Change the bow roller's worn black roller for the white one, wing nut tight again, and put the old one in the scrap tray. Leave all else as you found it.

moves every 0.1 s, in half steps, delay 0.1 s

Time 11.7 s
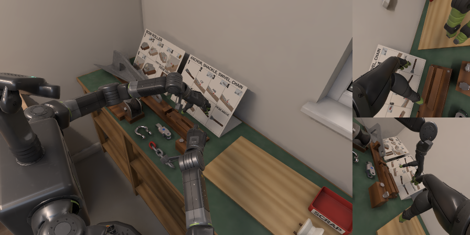C542 R523685416525584549499450587096t515488623i523606624m506606625r490541567l478539560e514662294 L525686466500597526400500499096t515512623i521394624m504394625r487393622l472396602e427661467

hold
hold
L496494499
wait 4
B501501506
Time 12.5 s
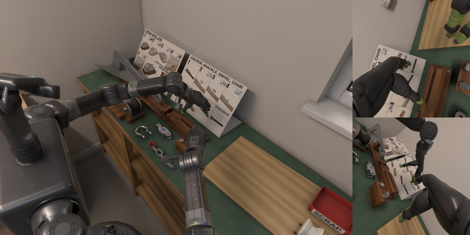C542 R523685416525584549499450587096t515488623i523606624m506606625r490541567l478539560e514662294 L525685466500597526400500499096t515512623i521394624m504394625r487393622l472396602e427661467

B501504517
B502507531
B503510543
B505512553
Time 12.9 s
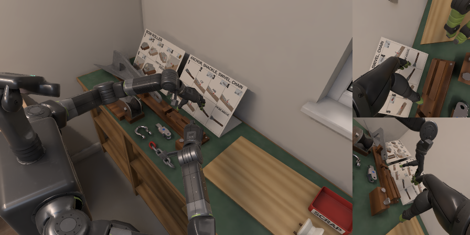C542 R517685428521584551492450586096t515488623i523606624m506606625r490541567l478539560e517662305 L515685478497597526400500490096t515512623i521394624m504394625r487393622l472396602e417661471

B505514562
B505516569
B505517574
B506518579
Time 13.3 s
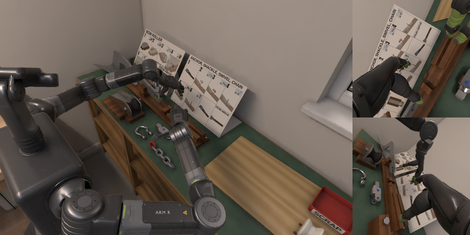C542 R498685455511584554475450583096t515488623i523606624m506606625r490541567l478539560e522662335 L487685504492597525404500471096t515512623i521394624m504394625r487393622l472396602e392661478

B506518580
B506518578
B505517574
B505516570
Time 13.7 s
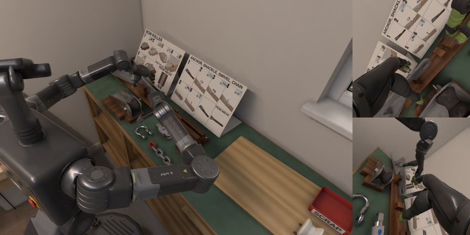C542 R469685482498584555457450575096t515488623i523606624m506606625r490541567l478539560e521662370 L447685527487597522413500450096t515512623i521394624m504394625r487393622l472396602e361661480

B505515562
B504512552
B503510542
B502507531
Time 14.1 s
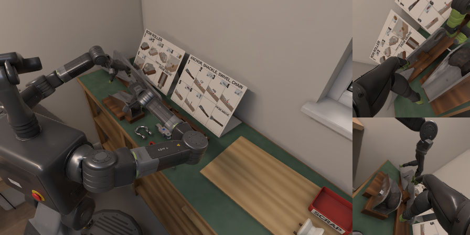C542 R446685496490584554445450567096t515488623i523606624m506606625r490541567l478539560e515662394 L417685537484597520422500437096t515512623i521394624m504394625r487393622l472396602e340661477

B502504518
hold
hold
hold
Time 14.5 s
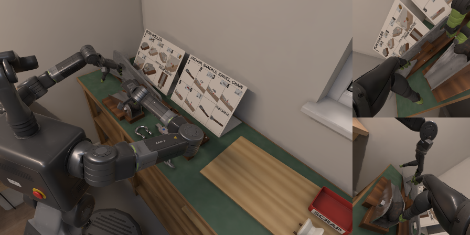C542 R441685499488584553443450566096t515488623i523606624m506606625r490541567l478539560e513662399 L411685538483597519424500435096t515512623i521394624m504394625r487393622l472396602e336661476

hold
hold
R498522501t500502500i500495501m500498500 L499524498t500499500i500501500m500502500r500502500l500501501
R497546503t500507501i500491501m500493500 L500554498t500496501i500502501m500501500r500505500l500504502
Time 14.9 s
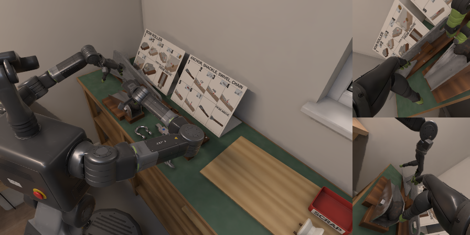C542 R441686499488584554443450565096t515488623i523604625m506606625r490541567l478539560e513663399 L411687538483597520424500435096t515512623i521395624m504394625r487394622l472396602e336662476

R495564503t500512501i501486501m500488500 L500584498t500485504i500508503m500505501r500505500l500503502
R495566505500502500500t500515501i501488500m500488500 L502592499500502500500t500496501i500504501m500504500
R494562509i500496500m500489500 L501582496t500494501i500504501m500501500l500501501
R495552513t500505500i500497500m500495500 L501562496t500492501i500503501m500501500r500501500
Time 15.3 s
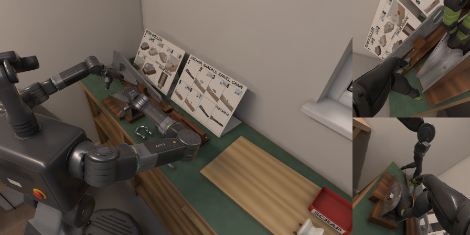C542 R441698500488584553444450566075t515502625i524590625m506593625r490541567l478539560e511669399 L412703538483597519424500435088t515504625i521403627m504398626r488398622l472399604e335668474

R494544515t500502500m500499500 L500548498t500503500i500495499m500499500
R496542517m500499500 L500546498t500500501i500495499m500502500
R496540517 L499542498t500494501i500499500m500504500
R496536517 L499540496t500486502i500505501m500505500
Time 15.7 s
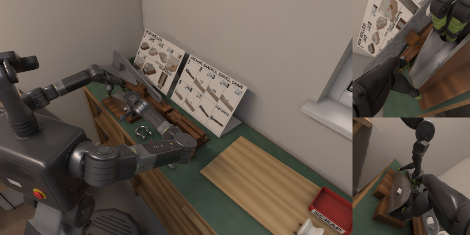C542 R440709504488584553444450566069t515505624i524588626m506589625r490541567l478539560e506676401 L412714538483597519424500435085t515500626i521400626m504400626r488399622l472401605e335675471

R498522510 L499524498m500504500
Lt500509498i500495499m500499500r500503500l500501500
Lt501504499i500497499m500499500r500504500l500502501
Rt500502500i500498500m501497500 Lt501499500i500499500m500501500
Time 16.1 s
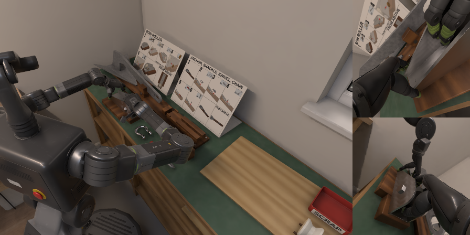C542 R440712506488584553444450566068t515505624i524588626m506589625r490541566l478539560e505677402 L412717538484597520424500435084t515500626i520400626m504402626r488402621l473403606e336676471

Rt500504500i500496500m501495500 Lt501485502i500507502m500504500
Rt500504500i500496500m500495500 Lt501473501i500513503m500507500
Rt500504500i500496500m500495500 L500496498t501475500i500514502m500506500
Rt500504500i500495500m500495500 Lt501477498i500515502m500506500r500502500l500501501
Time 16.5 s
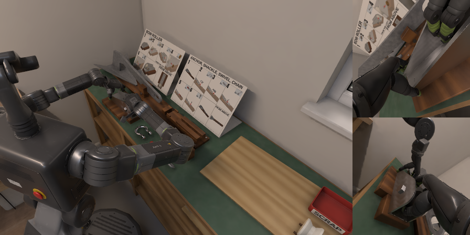C542 R440712506489584553444450566061t515509624i524585626m506584625r490541566l478539560e505677402 L412718538483597519424500435074t515493627i520402627m504407626r488403621l472403606e335676471

Rt500504500m500495500 Lt500477498i500516502m500505500r500503500l500502501
Rt500504500i500495500m500495500 Lt500478497i500512501
Rt500504500i500495500m500499500 Lt500476497i500512501m500506500r500503500l500502501
Rt500504500i500495500 L500496498t501474496i500511500m500506499r500503500l500502501
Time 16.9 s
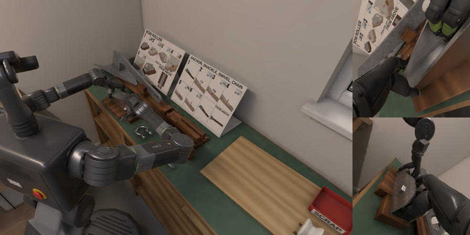C542 R439712506489584553444450566050t515514625i524578626m507580626r490541566l478539560e505677402 L412718538483597519424500435068t516492626i520409627m504410626r488407621l472406607e336676471

Rt500499500i500499500m500499500 Lt501473496i500511500m500507499r500504500l500503501
Rt501512498i499494499m500492498r500500498l501500499
Rt501524496i499489498m499487497r500500497l501500497
Rt502532492i499484497m499484495 Lr500505500
Rm499485496r500500497l501500497
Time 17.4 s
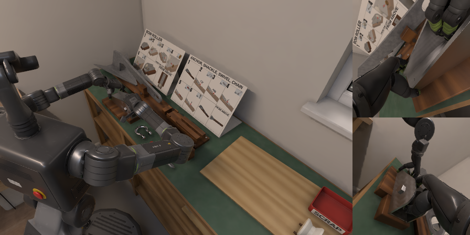C542 R439712506489584553444450566047t515516624i523576625m507578625r490540564l479539558e505677402 L411718538483597519424500435067t516491626i520410627m504410625r488409621l472408608e335676471

Rt502532492i499484497m499483496r500500497l501500498
Rr500500497l500500498 Lt500474497r500503500
Rr500500497l500500498
Rr500500497l500500498
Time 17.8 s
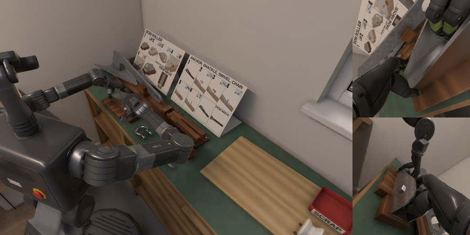C542 R439712506489584553444450566045t515516624i523575625m507577625r490540561l479539555e505677402 L412718538483597519424500435067t516492626i520410627m504410625r488410621l472408608e335676471

hold
Rr500501497l500501498
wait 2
Rr499501499l500501499
hold
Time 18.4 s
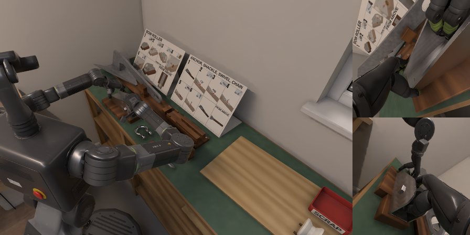C542 R439712506489584553444450566045t515516624i523575625m507577625r490542557l478541551e505677402 L412718538483597519424500435067t516492626i520410627m504410625r488410621l472408608e335676471

R499496496
R499496494r500502499l500501499
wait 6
Lt499474497
hold
hold
hold
hold
R501480496 L502478499
R501462496 L502460499
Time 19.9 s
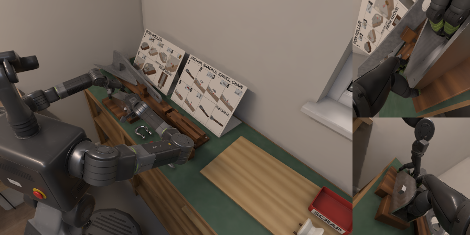C542 R439712506489584553444450566045t515516625i523575625m507577625r490543556l478542551e505677401 L412718538483597519424500435067t515492626i520410627m504410625r488410621l472408608e335676471

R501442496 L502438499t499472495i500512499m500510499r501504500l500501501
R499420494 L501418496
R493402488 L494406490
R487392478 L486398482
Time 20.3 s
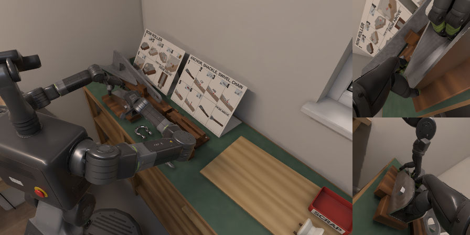C542 R440703506489584553444451567046t516514625i523573625m507575625r490543556l478542551e507672402 L412709539483597519424499436066t516490625i521409626m504409625r488412621l472410609e335672473

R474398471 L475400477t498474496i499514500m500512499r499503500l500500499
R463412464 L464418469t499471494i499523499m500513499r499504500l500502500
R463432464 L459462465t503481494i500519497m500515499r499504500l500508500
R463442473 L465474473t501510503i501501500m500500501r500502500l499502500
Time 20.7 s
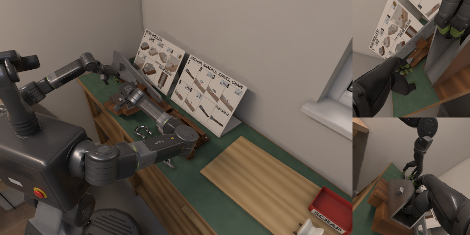C542 R435687501489584553444450567043t517512625i523570625m506569624r490543556l478542550e509667403 L407691534484597520424501435023t514462620i521426625m504423624r488416621l473414610e328666473

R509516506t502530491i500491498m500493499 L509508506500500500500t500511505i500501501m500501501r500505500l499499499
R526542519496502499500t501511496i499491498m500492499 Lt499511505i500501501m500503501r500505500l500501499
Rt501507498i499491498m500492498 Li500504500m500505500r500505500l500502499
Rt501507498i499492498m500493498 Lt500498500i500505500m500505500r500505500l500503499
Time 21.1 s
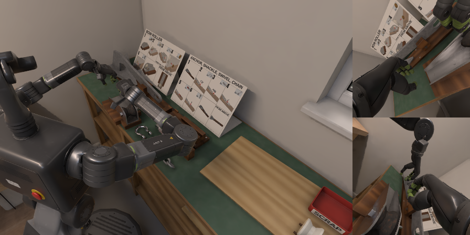C542 R435686501489584553444450566000t517548617i522557622m506556621r490543556l478542550e508667404 L407692534484597520424501435025t515470624i521431625m504428625r488421621l473418610e330667474

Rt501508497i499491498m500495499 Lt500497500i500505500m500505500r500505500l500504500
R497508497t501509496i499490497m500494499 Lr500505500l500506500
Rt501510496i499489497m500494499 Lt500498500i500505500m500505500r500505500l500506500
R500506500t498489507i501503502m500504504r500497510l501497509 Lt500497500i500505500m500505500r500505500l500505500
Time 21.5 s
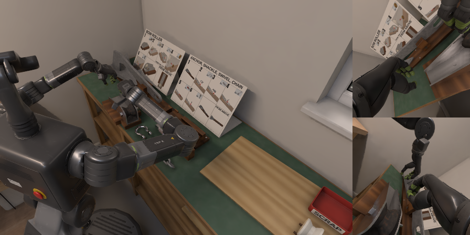C542 R435688501489584553444450567000t517549618i523556623m506552621r490543556l478542550e508668403 L407691534484597521424501435017t515467624i521437625m504434625r488427621l473423609e330667474

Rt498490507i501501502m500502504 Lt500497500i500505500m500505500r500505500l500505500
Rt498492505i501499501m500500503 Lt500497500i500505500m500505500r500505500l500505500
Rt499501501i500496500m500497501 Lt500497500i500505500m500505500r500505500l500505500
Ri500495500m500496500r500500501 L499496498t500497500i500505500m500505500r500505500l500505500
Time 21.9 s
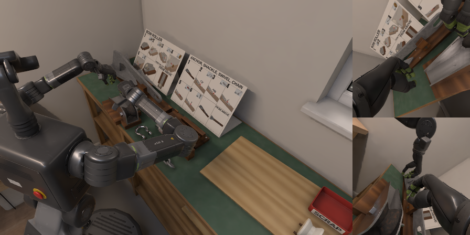C542 R435688501489584553444450567000t515540624i524556625m506554625r490540565l479539559e508668403 L407692534484597520424501435008t515464624i521443626m504440625r488433621l472429609e330667474

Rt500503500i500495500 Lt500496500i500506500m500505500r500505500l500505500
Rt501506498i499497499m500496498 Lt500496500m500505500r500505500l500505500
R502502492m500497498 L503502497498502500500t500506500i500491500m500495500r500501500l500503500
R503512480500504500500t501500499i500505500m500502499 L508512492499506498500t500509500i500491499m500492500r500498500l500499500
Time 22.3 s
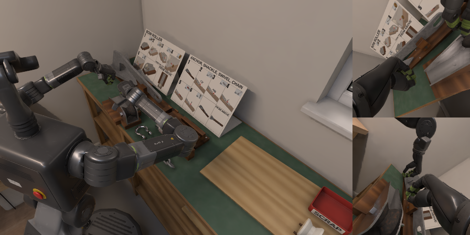C542 R435688501489584553444450567000t515542624i524552625m506552625r490540566l479539559e508668403 L407691534484597520424501435000t515460624i521448626m504445625r488439621l472435609e330667474

R503522470500508500500t500496500i500504500m500504500 L513520489497508497500t500503500i500495500m500497500r500502500l500504500
R504528466500510500500t500488501i501510501m500511501 L515524487497508497500t500505500i500495500m500495500r500497500l500498500
R504530466502510499500t500493501i500504501m500505501 L517524488497508497500t500504500i500496500r500497500
R505530464502510499500t500491500i500507500m500508500 L515526487497510497500t500510500i500490500m500490500r500491500l500491500
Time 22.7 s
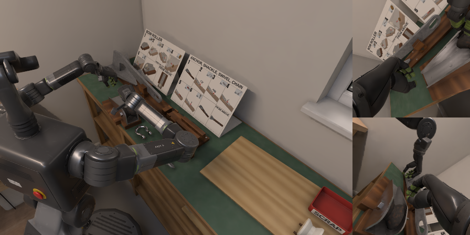C542 R436693495492584554448450570008t515536624i524559626m506559625r490540566l479539559e509675398 L410696532487597519420501440014t515467625i521439626m504439625r488438621l472436609e330670473

R505530464500508500500t500497500i500502500m500503500 L515524487495510497500t500502500i500497500m500498500r500498500l500498500
R504526466500508500500t500492500i500507500m500508500 L515524487495510497500t500506500i500494500m500495500r500494500l500494500
R502522474500508500500t500497500i500502500m500503500 L513518489497508497500t500503500i500498500r500497500l500497500
R501512486t500493500i500507500m500507500 Lt500509500i500492500m500492500r500491500l500491500
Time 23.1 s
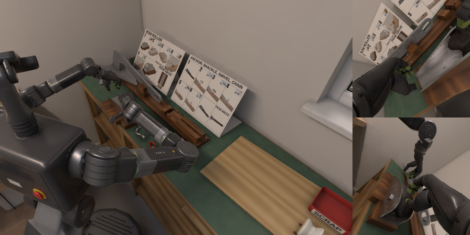C542 R437699489495584555452450572021t515529624i524565626m506565625r490540566l479539559e509682392 L413702530490598516416500445027t515474625i521432626m504432625r488432622l472430609e331672472

Rt500489500i500511500m500510500 L501500496t500512500i500488500m500488500r500489500l501491500
Rt500484500i500516500m500515500 Lt500516500i500484500m500485500r500484500l500484500
R499498498t500482500i500517500m500517500 Lt500517500i500483500m500484500r500483500l501487499
Rt500487500i500513500m500513500 Lt500518500i500483500m500482500r500484500l500487497
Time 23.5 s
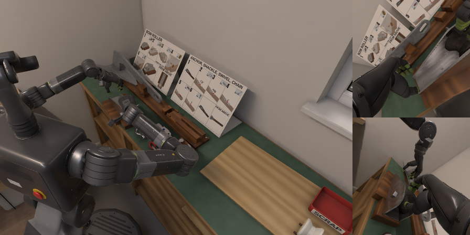C542 R437700488496584555453450573047t515516624i524578626m507578626r490540566l479539559e508683391 L413702529490598516416501446056t515489625i521417626m504418625r487417622l472414610e331672472

Rt500492500 Lt500514500i500486500m500482500r500487500l500488495
Lt500512499r500490500
Li500495499r500493500
Li500497500
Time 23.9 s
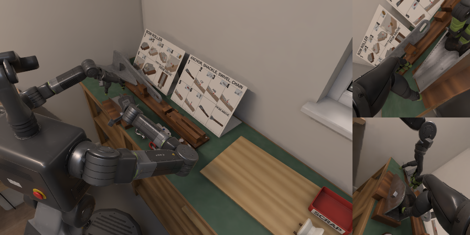C542 R437700488496584555453450573068t515505624i524588626m507588625r490540566l479539559e508683391 L413702529490598516416501446092t515507624i521400626m504398626r487400622l472401605e331672472

R500502500 L498504500
R499514506 L499518498
R499526512 L499532498
R499532514 L500536498
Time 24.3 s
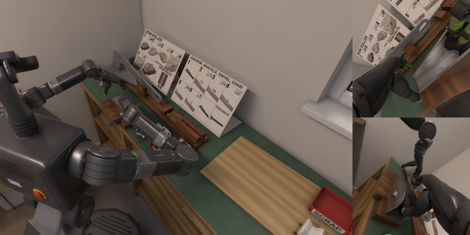C542 R437702489496584555453450573068t515505624i524588626m507588625r490540566l479539559e507684392 L413705529490598516416500446096t515509624i521398625m504397626r487398622l472400604e331674471

R499530514 L500536498
R499530512 L500536498
R497530512 L500534498
R497530512 L500536498
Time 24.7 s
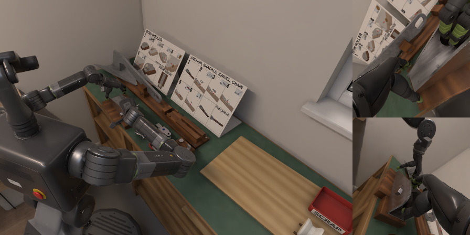C542 R437709492496584555453450573068t515505624i524588626m507588625r490540566l479539559e505687392 L413713530490598516416500446096t515509624i521398625m504397626r487398622l472400604e331677470

R498524510 L499530498
R501512504
Re501494504
L500498498
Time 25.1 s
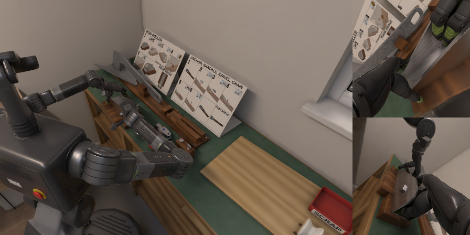C542 R436713494496583555453450573068t515505624i524588626m507588625r490540566l479539559e504688392 L413718529490598516416501446096t515509624i521398625m504397626r487398622l472400604e331679469

Rt500505500i500497500m500495500 Lt500493501m500504500r500504500l500517505
hold
Rt500505500i500497500m500495500 Lt500494500m500504500r500504500l500514503
Rt500504500i500502500m500495500 Lt500497500m500505500r500504500l500507501
